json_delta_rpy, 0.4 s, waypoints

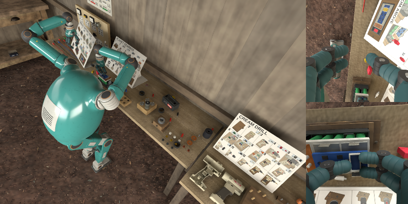R 315 173 93, 2 0 -100, 0 100 0, 9, tips 0 -16 130, 12 11 131, -12 10 131. L 262 467 235, -1 -1 -100, 100 6 -1, 26, tips 0 22 146, 12 -21 146, -12 -21 147. Base. Camera -348 -888 1075, 56 40 -73, 68 -73 11

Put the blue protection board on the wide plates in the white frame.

{"right": {"position": {"x": 0.0, "y": -0.1, "z": -2.3}, "grip": 0.00, "thumb": {"thumb_x": 0.0, "thumb_y": 5.2, "thumb_z": -2.8}, "index": {"index_x": 0.0, "index_y": -3.7, "index_z": -1.8}, "middle": {"middle_x": 0.0, "middle_y": -4.7, "middle_z": -2.0}}, "left": {"position": {"x": 0.0, "y": 0.0, "z": 0.1}, "grip": 0.20, "thumb": {"thumb_x": 0.0, "thumb_y": 0.0, "thumb_z": 0.1}, "index": {"index_x": 0.0, "index_y": 0.4, "index_z": 0.1}, "middle": {"middle_x": 0.0, "middle_y": 0.1, "middle_z": 0.1}}}
